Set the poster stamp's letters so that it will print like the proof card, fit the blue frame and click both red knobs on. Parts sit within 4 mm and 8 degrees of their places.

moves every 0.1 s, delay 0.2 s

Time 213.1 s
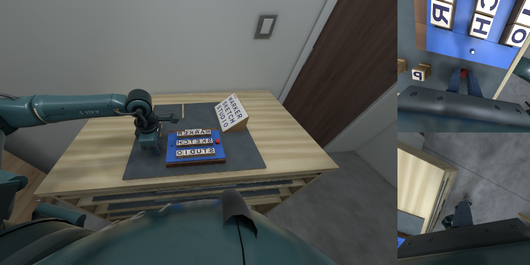C545 R621571286500600500568500427000e633534215 L461604328500600500509500400017e389540303 E512546

L518472501
L528476502
L529485502
L524494502
L514499501500500500500
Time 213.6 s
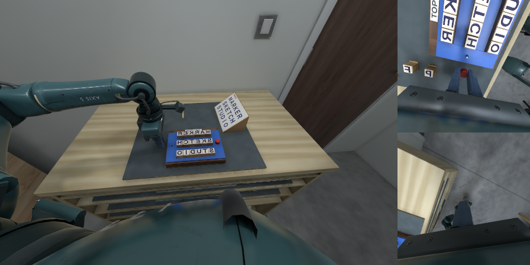C545 R621571286500600500568500427000e633534215 L468592328500600500509500400017e394537308 E512546

L506500501
hold
L500500500
hold
hold
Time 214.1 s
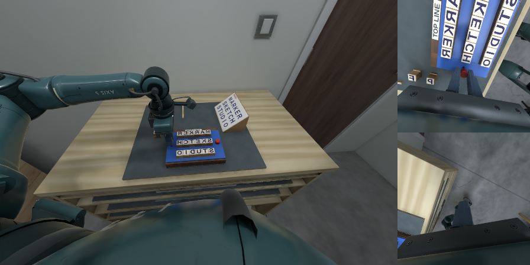C545 R621571286500600500568500427000e633534215 L475591329500600500509500400017e400536313 E512546

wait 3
L500503500
L500506500
L500506500
L500504501
L500503501
L500503500
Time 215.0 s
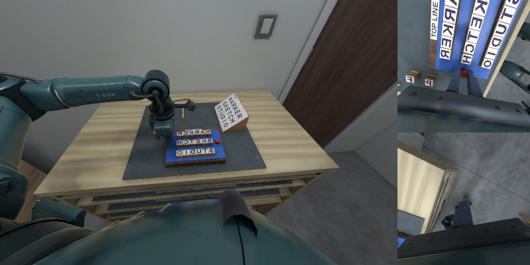C545 R621571286500600500568500427000e633534215 L475593329500600500509500400017e400537313 E512546

L500503500
L500504500
L500505500
L500506500
L500506500
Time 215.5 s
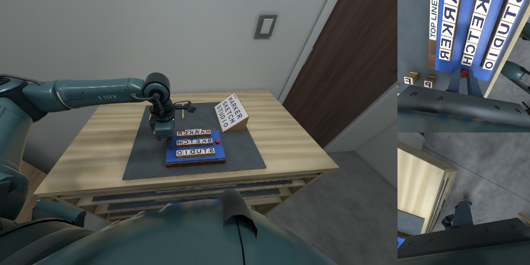C545 R621571286500600500568500427000e633534215 L475594329500600500509500400017e400538313 E512546

L500506500
L500508500e502498501
L500511500e500500500
L500513500
L500515500
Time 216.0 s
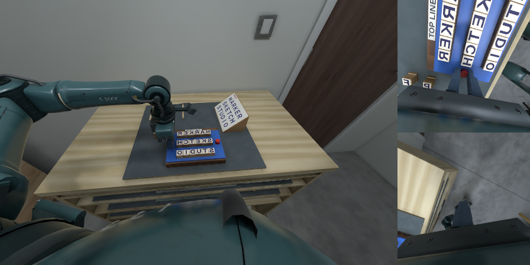C545 R621570286500600500568500427000e633534215 L475596329500600501509501400017e400538313 E512546

hold
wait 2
L500511500
L500508500
L500505500
L500502500
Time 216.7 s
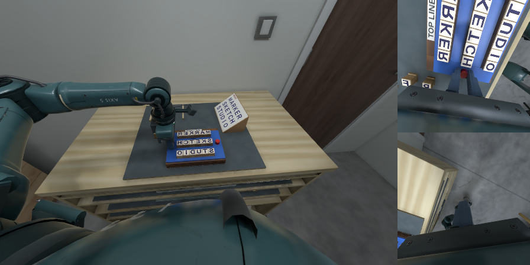C545 R621571286500600500568500427000e633534215 L475597329500600501508501400017e400538313 E512546

L500500500
L500499500
hold
hold
hold
hold
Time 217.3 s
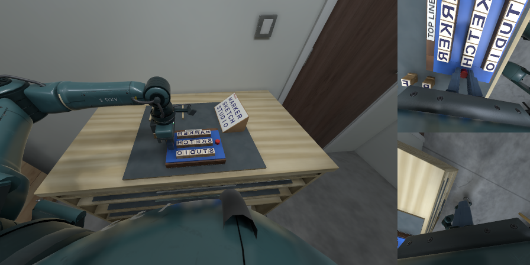C545 R621571286500600500568500427000e633534214 L475597329500600500508500400017e400538312 E512546

L500500500500500500510
hold
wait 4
L500496500
L497490500500499500500
L485477500500494500500
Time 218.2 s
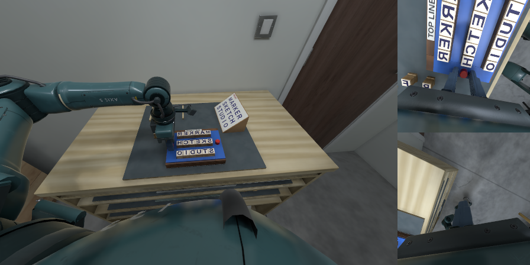C545 R621571286500600500568500427000e633534214 L475597329500600500508500400027e400538313 E512546

L471464501500489500500
L455455502500484500500
L442455503500479500500
L435464503500477500500
L433476503499476500500
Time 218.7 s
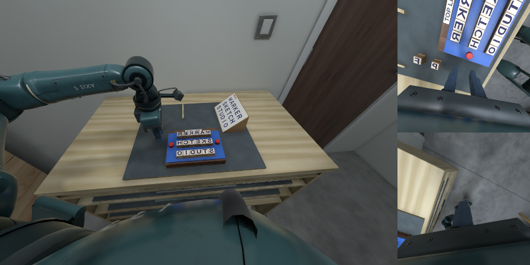C545 R621571286500600500568500427000e633534214 L463583329500600500523500403027e391533305 E512546

L433488504499476500500
L434496504499476500500
L439500504500478501500
L446501503500480501500
L463501502500486501500
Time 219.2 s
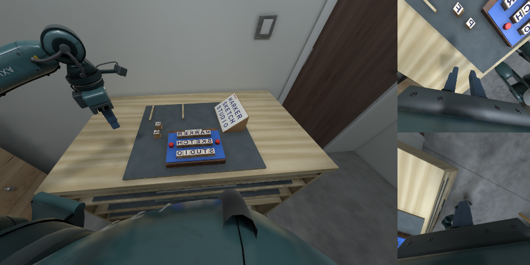C545 R621571286500600500568500427000e633534214 L429571332501600500561499421027e374534282 E512546

L479500501500493500500
L492500501
hold
hold
hold
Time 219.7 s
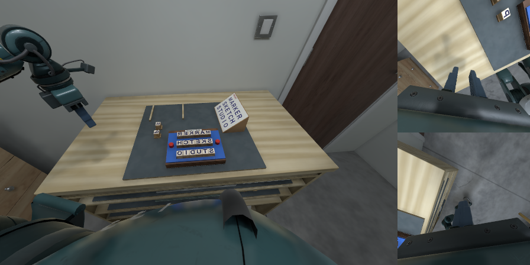C545 R621571286500600500568500427000e633534214 L412571333501600500577500436027e370535272 E512546

hold
L500500500500499500500
hold
hold
hold
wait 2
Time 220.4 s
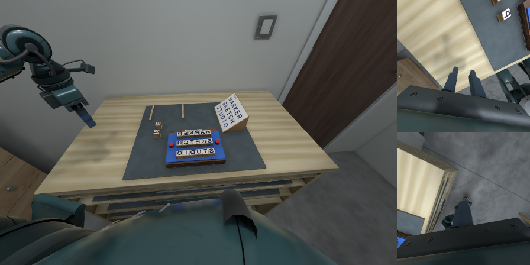C545 R621571286500600500568500427000e633534214 L412571333500600500577500436027e370535272 E512546

hold
hold
hold
hold
hold
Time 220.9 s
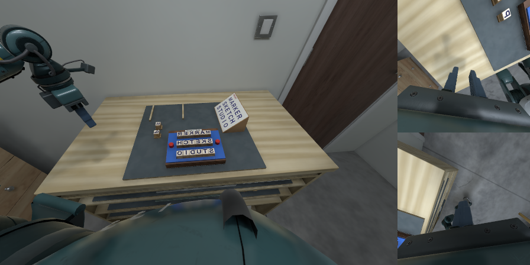C545 R621571286500600500568500427000e633534214 L412571333500600500577500436027e370535272 E512546

done
